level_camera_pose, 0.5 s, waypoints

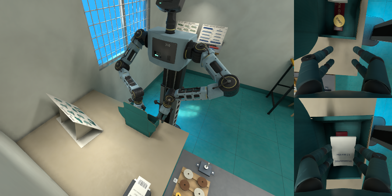R -65 802 706, -1 100 1, 56 0 83, 53, tips 19 -34 131, 19 35 131, -19 35 131, -19 -34 131. L 108 750 629, -17 98 4, 48 4 87, 46, tips 19 31 131, 19 -31 131, -19 -31 131, -19 31 131. Base. Camera 1711, 0 67 75, 100 0 0
R484700426499600501556500583053t500500500i500500500m500500500r500500500 L527687407483598504548504587046t500500500i500500500m500500500r500500500 B500500500

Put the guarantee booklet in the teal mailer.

R484719426500600500555500583038t500504500i500493499m500492499r500507499 L527687407483598504548504587047i500499500m500499500
